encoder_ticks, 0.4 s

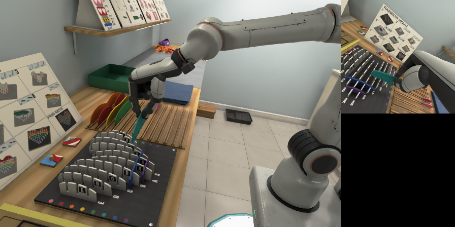R joints -10 -8 112 -24 41 8, 605 86 989, 8 -1 -100, 100 -2 8, 0, tips 22 57 176, 24 77 178, 9 64 89, -15 61 79, -31 60 72. Torso joints 354. Base. Camera 407 641 1302, 17 -87 -46, -96 -25 12
1934,1955,3326,1777,2514,2143,0,22,57,176,24,77,178,9,64,89,-15,61,79,-31,60,72,354,0,0,2048

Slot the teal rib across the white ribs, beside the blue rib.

1801,1999,3300,1638,2541,2347,0,23,71,171,26,63,173,9,63,90,-15,62,79,-30,59,73,354,0,0,2048
